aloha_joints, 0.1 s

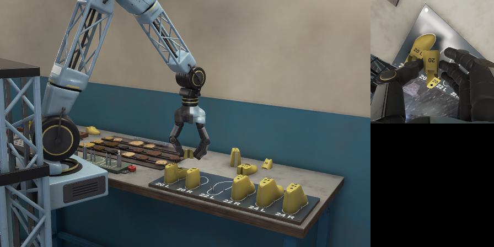R joints 19 15 13 125 -6 40 38, 560 -60 117, 1 -1 -100, 78 -63 1, 29, tips 0 -30 176, 30 33 178, 0 23 179, -30 33 178. Torso joints 453. Base. Camera -521 -1236 594, 65 72 -23, 75 -66 3
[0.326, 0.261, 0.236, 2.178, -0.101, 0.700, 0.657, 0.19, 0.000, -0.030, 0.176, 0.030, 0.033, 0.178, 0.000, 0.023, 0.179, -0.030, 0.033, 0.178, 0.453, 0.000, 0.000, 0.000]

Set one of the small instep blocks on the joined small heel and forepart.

[0.248, 0.218, 0.171, 2.236, -0.070, 0.684, 1.010, 0.10, 0.000, -0.023, 0.174, 0.030, 0.034, 0.178, 0.000, 0.012, 0.175, -0.030, 0.033, 0.178, 0.453, 0.000, 0.000, 0.000]
